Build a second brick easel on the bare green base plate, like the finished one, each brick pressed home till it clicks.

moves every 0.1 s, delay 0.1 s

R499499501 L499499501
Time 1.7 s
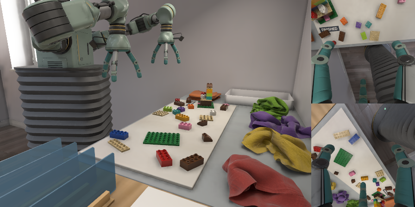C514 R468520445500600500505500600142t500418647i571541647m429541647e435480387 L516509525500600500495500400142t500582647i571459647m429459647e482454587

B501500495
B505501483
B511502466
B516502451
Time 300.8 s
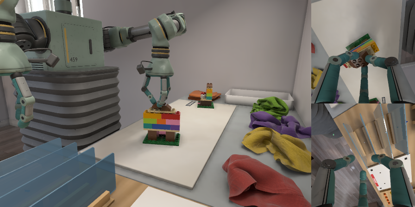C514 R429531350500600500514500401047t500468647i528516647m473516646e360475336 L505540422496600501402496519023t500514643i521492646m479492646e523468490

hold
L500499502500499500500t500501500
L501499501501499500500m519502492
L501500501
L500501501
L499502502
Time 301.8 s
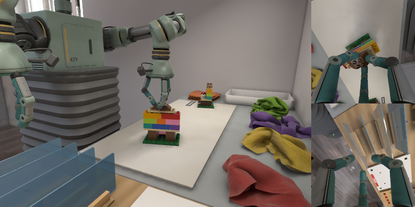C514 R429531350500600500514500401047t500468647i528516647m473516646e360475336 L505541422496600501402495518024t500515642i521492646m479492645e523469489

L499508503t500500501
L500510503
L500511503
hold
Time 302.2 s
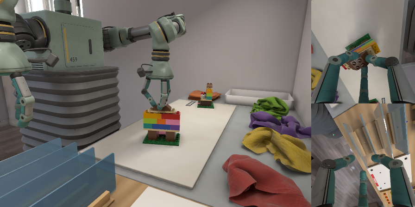C514 R429531350500600500514500401047t500468647i528516647m473516646e361475336 L505542422496600501402496518024t500515643i521492645m479492645e523470489

Lt500497499i484505493m516505493
hold
hold
L500504502t500499499i492502497m508502497
L499499502t500499500i500499500m500499500
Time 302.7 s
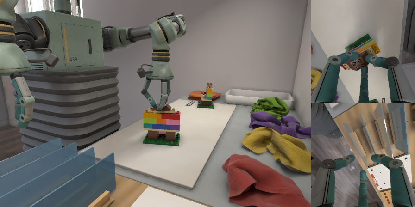C514 R429531350500600500514500401047t500468647i528516647m473516646e361475336 L505542422495600501402495518024t500515642i521492645m479493645e523470489

L499498502t500501500i501499500m499499500
L499497502t500503500i502498500m498498500
L499493502499500499500t500505500i502498500m497498500
L499487502499500498500i503498500m497498500
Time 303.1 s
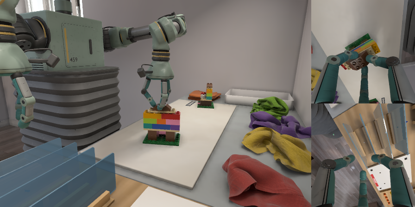C514 R430532350500600500514500401047t500468647i528516647m473516646e361475336 L505542422496600501402495518030t500518642i524491645m476491645e523469489

L499482501499500496500t500503501i502498500m498499500
L499480501499500496500t500504502i501498501m499498501e497489498
L498486501t500507503i500497501m500497501
Lt500507503i500497501m500496501
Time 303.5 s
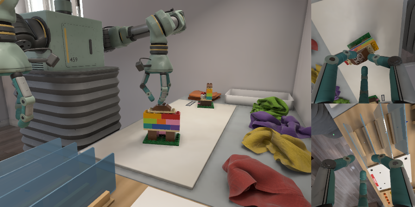C514 R429532350500600500514500401047t500468647i528516647m473516646e360476336 L505536422500600500402500518037t500523644i526488646m474489646e523465490

Lt500506502i500497501
hold
Lm499499500
Lt500497501i496502500m503501501
L500499501i495503500
L501499501t500496500i495503500m504502500
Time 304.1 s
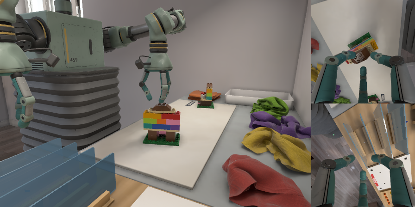C514 R430531350500600500514500401047t500468647i528516647m473516646e360476336 L505536422500600500402500518040t500528647i524486647m475486647e523465490

L503499501t500494500i495503500m505503500
L504499501t500494500i495503500m505503500
L505498501t500495500i495503500m505503500
L504498501t500494500i495503500m505503500
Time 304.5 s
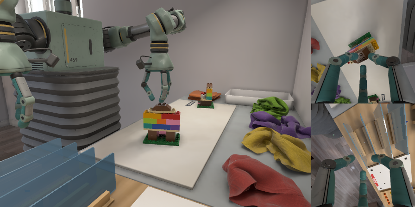C514 R429531350500600500514500401047t500468647i528516647m473516646e360476336 L506536422500600500402500518027t500521647i518490647m481489647e523465490

L503498501t500494500i495503500m505503500
L502499501t500495500i495503500m505503500
Lt500494500i494503500m505503500
Lt500495500i494503500m505503500
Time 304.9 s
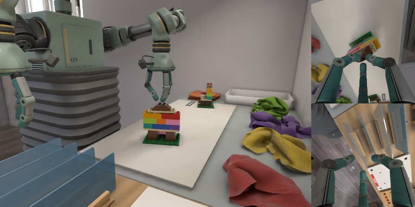C514 R429531350500600500514500401047t500468647i528516647m473516646e360476336 L507535422500600500402500518015t500515647i513493647m486492647e523465490

Lt500494500i494503500m506503500
Lt500494499i494503499m506503499
L499500501t500494499i495503499m506503499
L499502501t500497498i495503497m505503497
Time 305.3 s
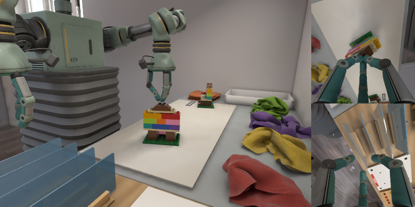C514 R429531350500600500514500401047t500468647i528516647m473516646e360476336 L507536422500600500402500518001t500508647i507496648m492496647e523465490

L499504501t500496498i494504496m506503497
L500505502t500496498i493504496m506503497
L500507502i494504497
L499510503
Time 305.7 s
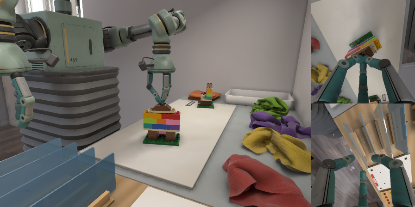C514 R429531350500600500514500401047t500468647i528516647m473516646e360476336 L507537422500600500402500518000t500507647i506496647m493496647e523466490

L499515504t500493497i491506495m508505495
L499520504
L500523505m508505496
L499525505t500492496i491506495m509506496
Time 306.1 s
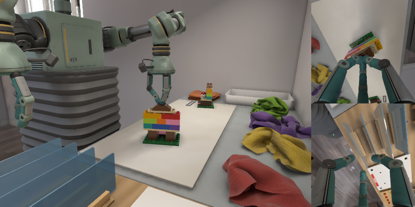C514 R429531350500600500514500401047t500468647i528516647m473516646e361476336 L507539422501600499402501518000t500507647i505496646m494496646e523468490

L499523505t500491495i490507494m510506495
Lt500490495i489507493m511507494
Lt500489495i488508493m512507494
Lt500488494i487509492m512508493
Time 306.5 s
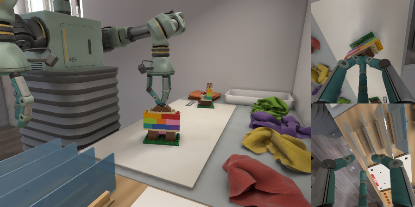C514 R429531350500600500514500401047t500468647i528516647m473516646e361475336 L507539422502600498402502518000t500507647i505496646m495496645e523468490

Li486509491m513508492
L500520505
L500508503t500498497i495504496m504503497
L500494502t500516500i514493501m486493501
L500489505t500525500i527485501m474486502
L499484510t500525501i527485502m474485502
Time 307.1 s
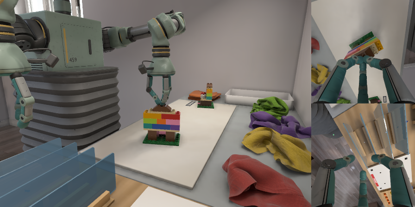C514 R430532350500600500514500401047t500468647i528516647m473516646e361475336 L507539422500600500402500518009t500515646i509495645m490494645e523466490

L499480521t500518500i519489501m482489501
L500476531m492495500
L502473542t500504500
L504472550
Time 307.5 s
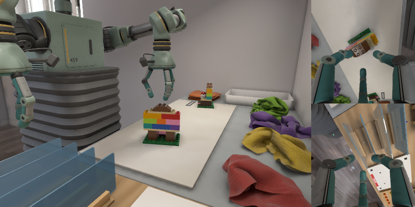C514 R429531350500600500514500401047t500468647i528516647m473516646e360476336 L508532429500600500402500518059t500538646i533481647m468481647e524461499

L505473555
L504476557
L503481555
L503485550
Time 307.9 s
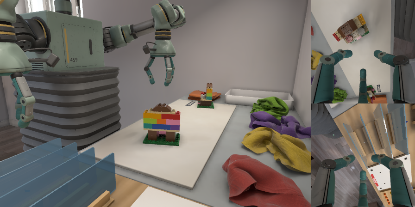C514 R430531350500600500514500401047t500468647i528516647m473516646e360476336 L509523449500600500402500518060t500538647i533481647m467481647e525455520

L502490542
L502493533
L501496523
L501497515
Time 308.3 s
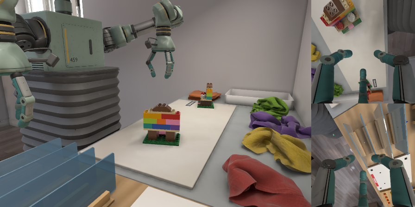C514 R429531350500600500514500401047t500468647i528516647m473516646e360476336 L510519463500600500402500518060t500538647i533481647m467481647e524454533

L500498508
L500499504
hold
hold
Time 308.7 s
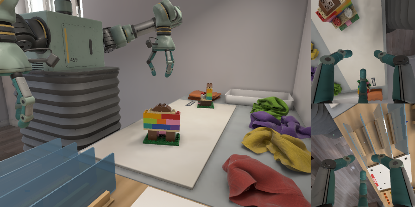C514 R429531350500600500514500401047t500468647i528516647m473516646e360476336 L511519466500600500402500518060t500538647i533481647m467481647e523454535

hold
hold
hold
hold
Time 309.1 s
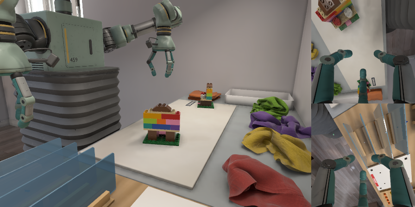C514 R429531350500600500514500401047t500468647i528516647m473516646e360476336 L511519466500600500402500518060t500538647i533481647m467481647e523454535

hold
hold
hold
hold
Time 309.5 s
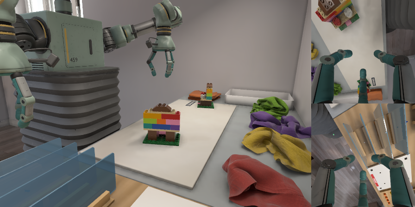C514 R429531350500600500514500401047t500468647i528516647m473516646e360476336 L511519466500600500402500518060t500538647i533481647m467481647e523454535

done
